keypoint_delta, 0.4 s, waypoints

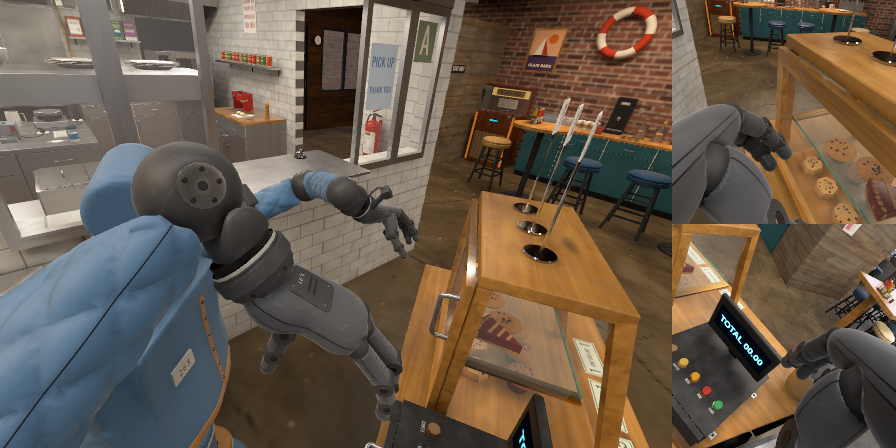R 6 289 220, 0 100 0, 100 0 -9, 96, tips 17 -13 122, 29 106 123, 6 107 125, -18 107 121. L 199 403 665, 57 77 -28, -45 0 -89, 60, tips 16 -9 123, 27 -85 125, 6 -85 125, -13 -40 67. Camera 620, 3 47 88, 100 -6 0

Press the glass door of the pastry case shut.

R499500500501500500501499500 L501499502497500496501500504t500499500i500500500m500501500r500501500
